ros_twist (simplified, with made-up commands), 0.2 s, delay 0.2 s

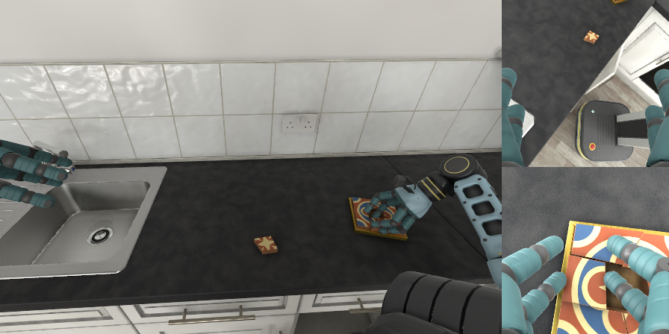R 254 -592 40, 42 48 -77, 75 -66 0, 36, tips 19 -26 131, 19 26 131, -19 25 131, -19 -26 131. L 518 22 310, -21 -75 -63, -94 -3 34, 112, tips 19 66 131, 19 -66 131, -19 -66 131, -19 66 131. Base. Camera 123 -55 521, 65 -49 -58, -60 -80 0

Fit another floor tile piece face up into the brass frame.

right_twist: {linear: {x: -0.002, y: 0.001, z: -0.001}, angular: {x: 0.00, y: 0.00, z: 0.00}}
right_gripper: {position: 0.044}
right_thumb: {thumb_x: 0.000, thumb_y: -0.030, thumb_z: 0.000}
right_index: {index_x: 0.000, index_y: 0.029, index_z: 0.000}
right_middle: {middle_x: 0.000, middle_y: 0.032, middle_z: 0.009}
right_ring: {ring_x: 0.000, ring_y: -0.034, ring_z: 0.006}
left_twist: {linear: {x: 0.000, y: 0.000, z: 0.000}, angular: {x: 0.00, y: 0.00, z: 0.00}}
left_gripper: {position: 0.112}
left_thumb: {thumb_x: 0.000, thumb_y: 0.000, thumb_z: 0.000}
left_index: {index_x: 0.000, index_y: 0.000, index_z: 0.000}
left_middle: {middle_x: 0.000, middle_y: 0.000, middle_z: 0.000}
left_ring: {ring_x: 0.000, ring_y: 0.000, ring_z: 0.000}
cmd_vel: {linear: {x: 0.000, y: 0.000}, angular: {z: 0.00}}
